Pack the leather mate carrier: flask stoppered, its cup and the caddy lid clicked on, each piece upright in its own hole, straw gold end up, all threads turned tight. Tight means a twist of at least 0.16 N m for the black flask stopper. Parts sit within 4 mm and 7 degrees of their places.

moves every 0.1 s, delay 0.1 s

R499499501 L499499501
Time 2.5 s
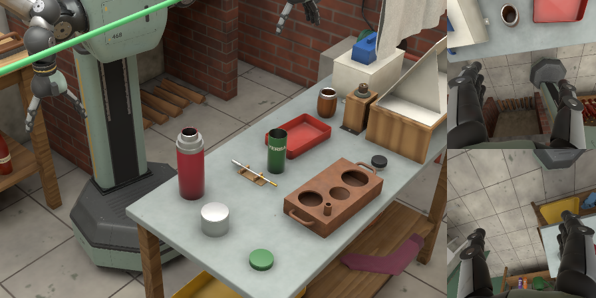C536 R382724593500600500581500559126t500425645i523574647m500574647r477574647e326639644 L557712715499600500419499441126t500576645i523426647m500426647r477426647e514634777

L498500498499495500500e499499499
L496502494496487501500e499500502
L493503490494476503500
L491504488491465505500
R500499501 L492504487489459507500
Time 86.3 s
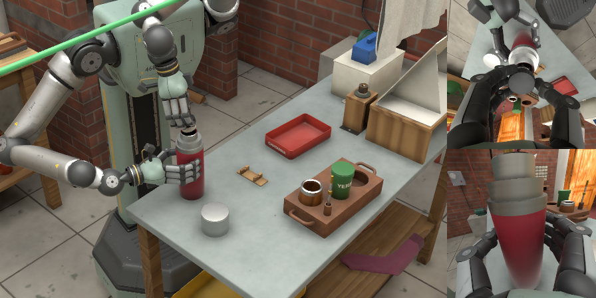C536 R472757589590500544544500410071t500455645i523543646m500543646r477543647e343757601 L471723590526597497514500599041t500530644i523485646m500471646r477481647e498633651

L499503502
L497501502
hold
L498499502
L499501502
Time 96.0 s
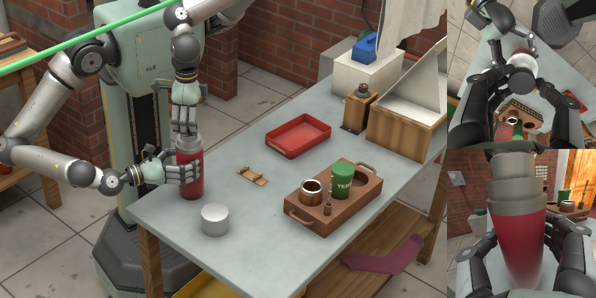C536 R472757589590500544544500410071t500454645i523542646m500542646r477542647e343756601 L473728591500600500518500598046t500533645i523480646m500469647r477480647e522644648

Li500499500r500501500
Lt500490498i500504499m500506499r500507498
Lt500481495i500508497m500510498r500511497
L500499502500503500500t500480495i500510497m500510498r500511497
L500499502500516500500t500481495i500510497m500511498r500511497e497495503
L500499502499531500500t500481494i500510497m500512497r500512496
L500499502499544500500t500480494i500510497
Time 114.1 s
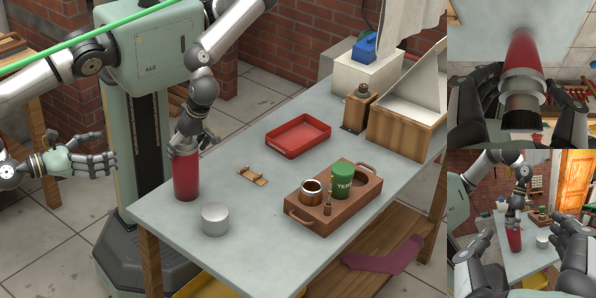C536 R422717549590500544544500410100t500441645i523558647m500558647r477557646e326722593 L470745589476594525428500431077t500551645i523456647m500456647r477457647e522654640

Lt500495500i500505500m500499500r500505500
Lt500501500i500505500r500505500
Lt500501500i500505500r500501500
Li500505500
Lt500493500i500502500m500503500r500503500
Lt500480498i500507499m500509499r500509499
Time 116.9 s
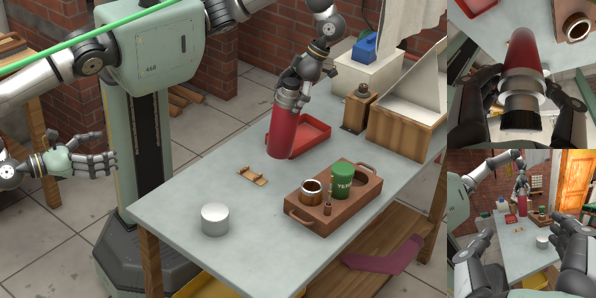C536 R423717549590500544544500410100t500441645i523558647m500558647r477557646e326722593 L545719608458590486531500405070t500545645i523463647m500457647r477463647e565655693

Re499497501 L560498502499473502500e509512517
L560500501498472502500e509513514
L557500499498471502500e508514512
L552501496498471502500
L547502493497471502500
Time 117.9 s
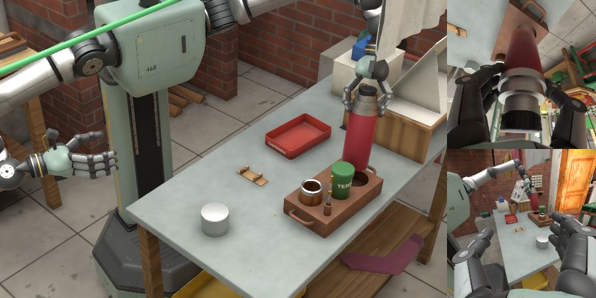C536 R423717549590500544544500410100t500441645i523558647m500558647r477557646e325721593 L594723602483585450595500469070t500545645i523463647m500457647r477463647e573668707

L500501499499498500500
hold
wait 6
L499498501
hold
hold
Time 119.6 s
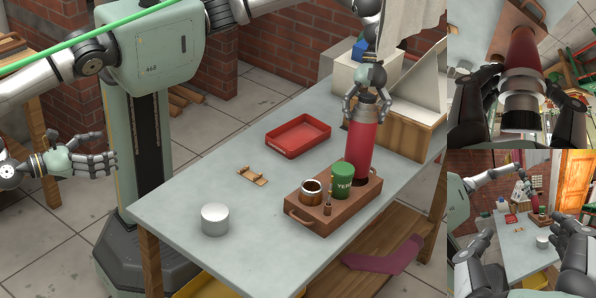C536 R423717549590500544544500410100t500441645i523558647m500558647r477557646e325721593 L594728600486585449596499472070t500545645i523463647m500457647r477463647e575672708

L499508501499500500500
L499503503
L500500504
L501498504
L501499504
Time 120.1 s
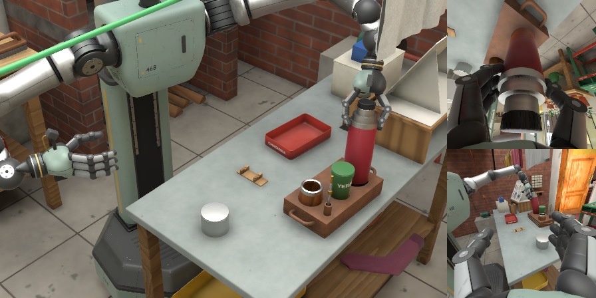C536 R423717549590500544544500410100t500441645i523558647m500558647r477557646e325721593 L594733600486584448596499472070t500545645i523463647m500457647r477463647e575674709

L500501503
L499503501501500500500
L498501494504500499500
L496498488508500497500
L493498484511500496500
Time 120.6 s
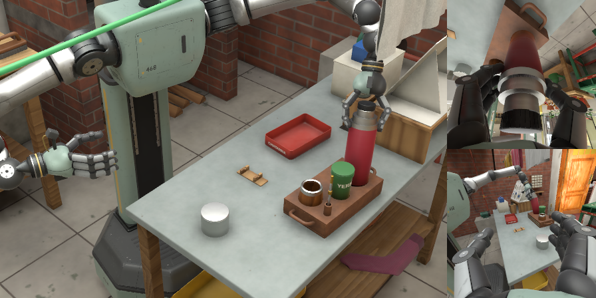C536 R423717549590500544544500410100t500441645i523558647m500558647r477557646e325721593 L594734600486585450596499472070t500545645i523463647m500457647r477463647e575674707

L493498483511500496500
L495500487509500497500
L496500492506500498500
L498499497
hold
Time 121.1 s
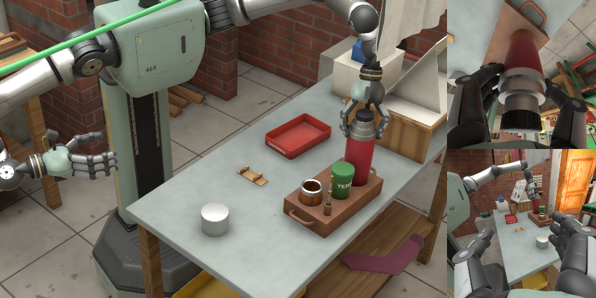C536 R423717549590500544544500410100t500441645i523558647m500558647r477557646e325721593 L592735592491593466596499472070t500545645i523463647m500457647r477463647e570667688

hold
hold
L500504501
L500510501
L500514502
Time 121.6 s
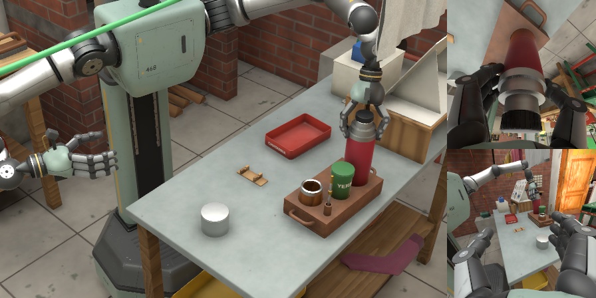C536 R423717549590500544544500410100t500441645i523558647m500558647r477557646e325721593 L592737592491594466596499472070t500545645i523463647m500457647r477463647e571668687

L500515502
L500512502
L500507502
L499503502
hold
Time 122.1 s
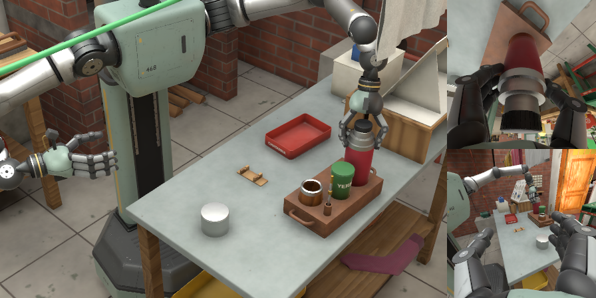C536 R423717549590500544544500410100t500441645i523558647m500558647r477557646e325721593 L592743592491593466596499472070t500545645i523463647m500457647r477463647e572671688

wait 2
L500503502t500475497i500514498m500514499r500514498
Lt500491500i500505500m500505500r500505500
L500502502t500501500i500499500m500499500r500499500
L500500502
L500495502i500499500m500499500r500499500
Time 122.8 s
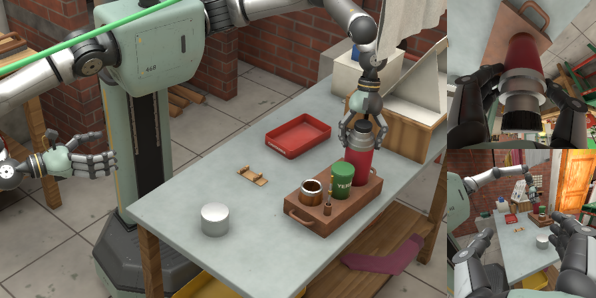C536 R423717549590500544544500410100t500441645i523558647m500558647r477557646e325721593 L592743592491593466596499472074t500548645i523462647m500456647r477462647e572671687

L500487502t500499500i500499500m500499500r500499500
L500475502t500502500i500497500m500497500r500497500e494486496
L499467502t500506500i500492500m500494500r500491500e491481495
L499464501t500510500i500487500m500491500r500486499
L499466501t500507500i500488500m500493500r500489499
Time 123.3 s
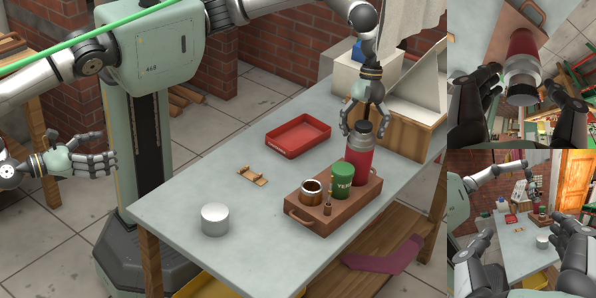C536 R423717549590500544544500410100t500441645i523558647m500558647r477557646e325721593 L592732592491593466596499472081t500551645i523457647m500452647r477456647e570666687

L500473501t500503500m500497500
L500482501t500499500r500498500
L501491502t500499500
hold
hold
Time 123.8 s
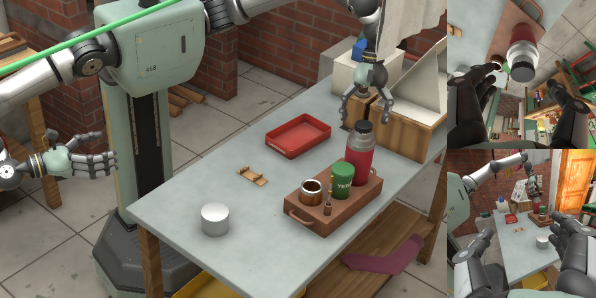C536 R423717549590500544544500410100t500441645i523558647m500558647r477557646e325721593 L592721592491594466596499472089t500554645i523447647m500447647r477447647e566660685

hold
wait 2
L492495498t500504500i500496500m500496500r500497500
L482491492t500506500i500494500m500494500r500494500
L471485484501500500500
L463482477
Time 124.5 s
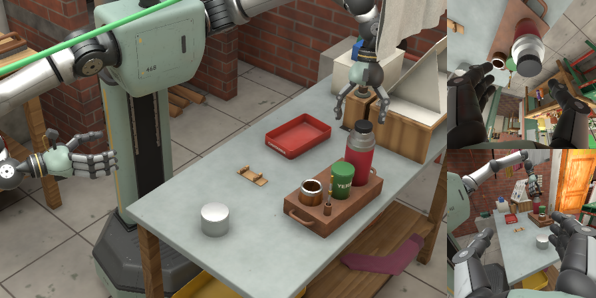C536 R423717549590500544544500410100t500441645i523558647m500558647r477557646e325721593 L587719589491594466596499472097t500558645i523443647m500443647r477443647e565659684

L457482470501500500500e479484473
L455484466501500500500e474483468
L454488465501500500500e473488465
L454493467501500500500
L452498470501500500500
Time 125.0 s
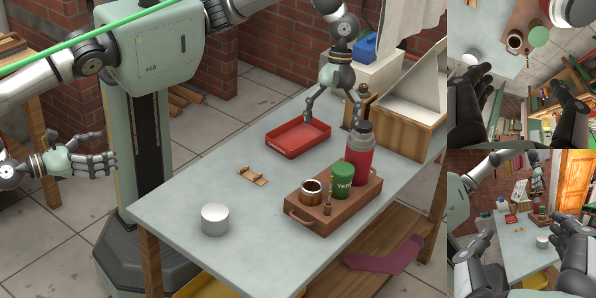C536 R422717549590500544544500410100t500441645i523558647m500558647r477557646e325721593 L563711571492595469596499472101t500560645i523441647m500442647r477441647e554652670

L449501473501500500500
L447507477501500500500
L446512482501500500500
L448518487501500500500
L448523491501500500500
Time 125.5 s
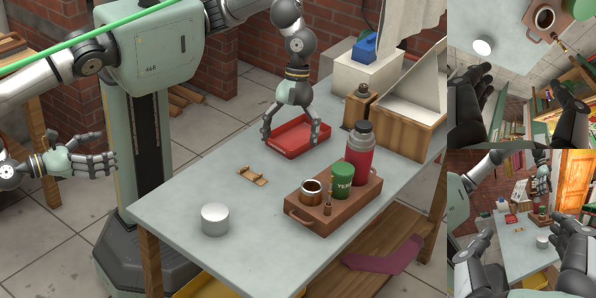C536 R422717549590500544544500410100t500441645i523558647m500558647r477557646e325721593 L535715557492596471596500472101t500560645i523441647m500442647r477441647e543652655

L450529494501501500500
L452533496501501500500e489512483
L455537498501500500500
L459540499
L463544499
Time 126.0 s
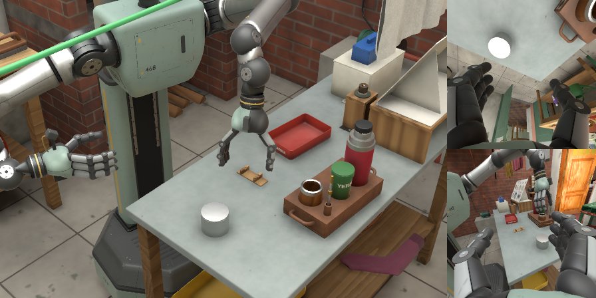C536 R422717549590500544544500410100t500441645i523558647m500558647r477557646e325721593 L509733554493596474596499472101t500560645i523441647m500442647r477441647e537658646

L468547500501500500500
L473547499
L477544498
L485533499
L492521500
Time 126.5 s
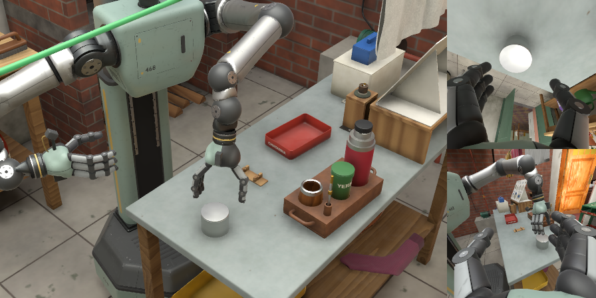C536 R422717549590500544544500410100t500441645i523558647m500558647r477557646e325721593 L493760552493597475596499472101t500560645i523441647m500442647r477441647e532674635

L496511501
L498506501
hold
hold
hold
hold
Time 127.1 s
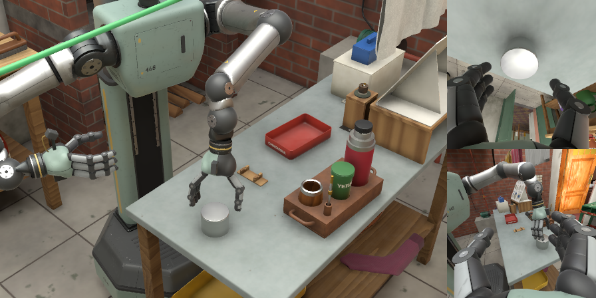C536 R423717549590500544544500410100t500441645i523558647m500558647r477557646e325721593 L492763552493597475596500472101t500560645i523441647m500442647r477441647e532676634

hold
L501499502
hold
L501499502
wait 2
L499505504t500496500i500500499m500501500r500502500
L497513507t500493500i500504500m500504500r500505500
L497522508
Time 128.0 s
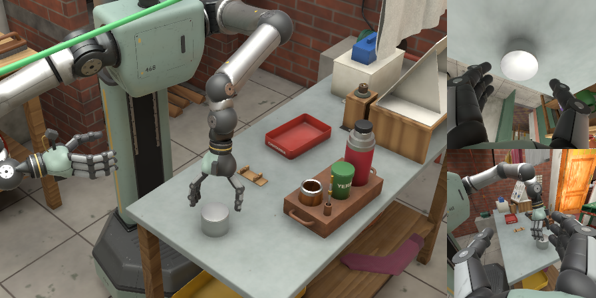C536 R422717549590500544544500410100t500441645i523558647m500558647r477557646e325721593 L492765553493597475596500472099t500559645i523442647m500442647r477442647e533676634

L499526506t500497500i500505500m500505500r500505500
L500522503500500501500i500504500m500505500r500505500
L500515502t500499500i500504500m500505500r500505500
L500507502500500500500t500498500i500505500m500505500r500505500
Lt500497500i500505500m500505500r500505500
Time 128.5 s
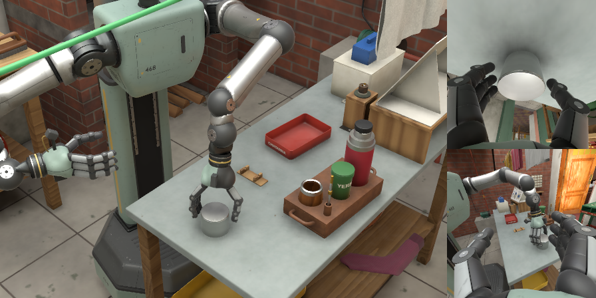C536 R423717549590500544544500410100t500441645i523558647m500558647r477557646e325721593 L491776554492597475596500472087t500554645i523448647m500449647r477450647e534683633

Lt500497500i500505500m500505500r500505500
Lt500496500i500505500m500505500r500505500
Lt500496500i500505500m500505500r500505500
Lt500496500i500505500m500505500r500505500
Lt500496500i500505500m500505500r500505500
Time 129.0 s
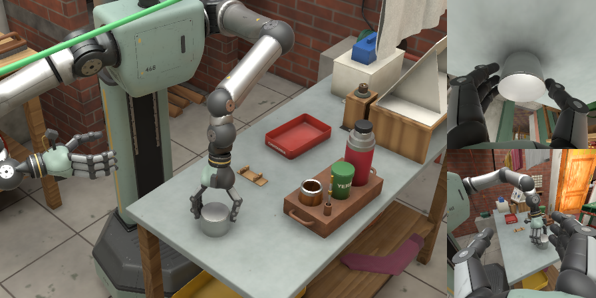C536 R423717549590500544544500410100t500441645i523558647m500558647r477557646e325721593 L491776554493597475596500472076t500550645i523456647m500456647r477457647e534684633

Lt500496500i500505500m500505500r500505500
Lt500501500i500505500m500499500r500505500
L500499501t500501500i500505500m500499500r500505500
Li500505500r500501500
Li500505500r500499500
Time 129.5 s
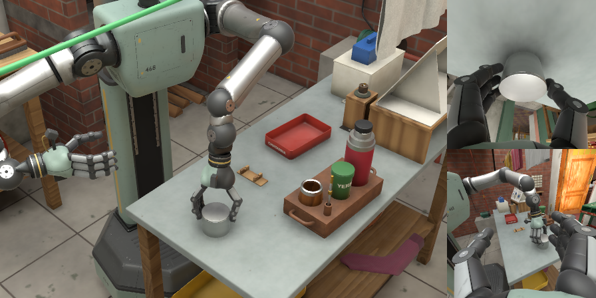C536 R423717549590500544544500410100t500441645i523558647m500558647r477557646e325721593 L491776554493597475596500472076t500550645i523462647m500457647r477462647e534684633

Li500505500
Li500505500
Lt500488500m500505500r500505500
Lt500476498i500509498m500511499r500511499
Lt500468495i500514497m500515498r500515497
hold
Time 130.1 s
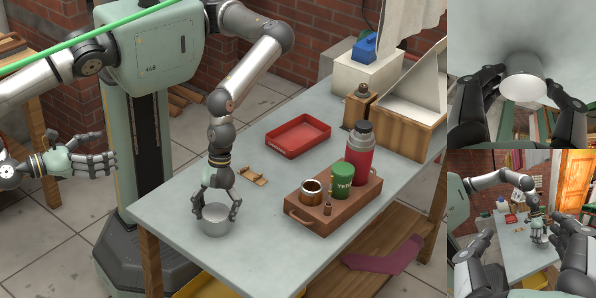C536 R423717549590500544544500410100t500441645i523558647m500558647r477557646e325721593 L491776554493597475596500472071t500547645i523465647m500458647r477462647e534684633

Lt500470495i500516497m500516498r500516497
hold
L501497502
L504491502
L509483502
L521475503
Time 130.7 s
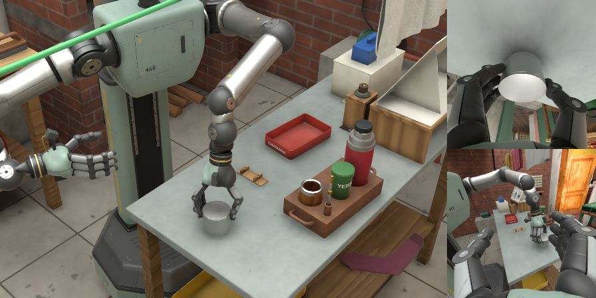C536 R422717549590500544544500410100t500441645i523558647m500558647r477557646e325721593 L492774554493597475596500472070t500547645i523466647m500458647r477463646e534683634

L534470505500499500500
L544468506499499500500
L547469507499499501500
L549468507499498501500
L547469507498497500500e517483522
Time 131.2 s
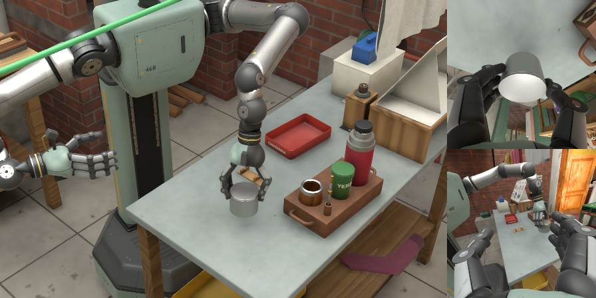C536 R423717549590500544544500410100t500441645i523558647m500558647r477557646e325721593 L513758557492596474596501474070t500547645i523466647m500458647r477463646e545675643

L547468509498497500500
L547466510498497500500
L545465511498497500500
L545464513497496500500
L543464515497496501500
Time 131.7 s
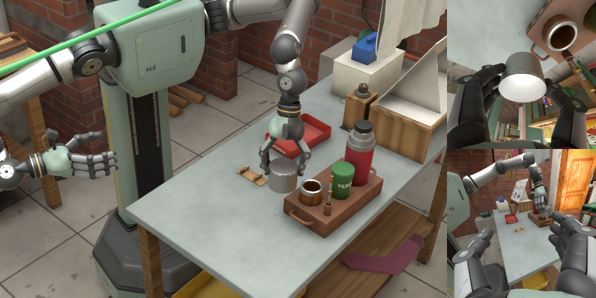C536 R423717549590500544544500410100t500441645i523558647m500558647r477557646e325721593 L540738562494595469598500480070t500547645i523466647m500458647r477463646e556665659

L542463516497496501500
L541463518497496500500
L540463521497495500500e506485524
L539465524497495500500
L539467527497495500500
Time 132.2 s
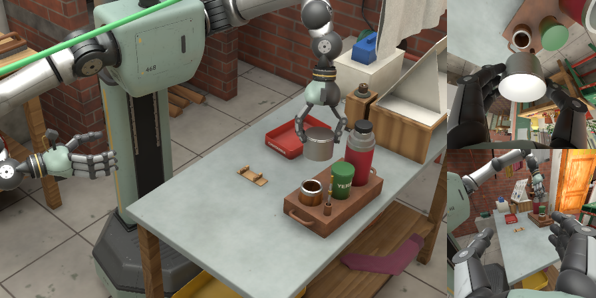C536 R423717549590500544544500410100t500441645i523558647m500558647r477557646e325721593 L562719572496593463599500488070t500547645i523466647m500458647r477463646e561658674

L539471531497495500500
L539476533497496501500
L537484533497496500500
L533492531497496500500
L529499526e507503521
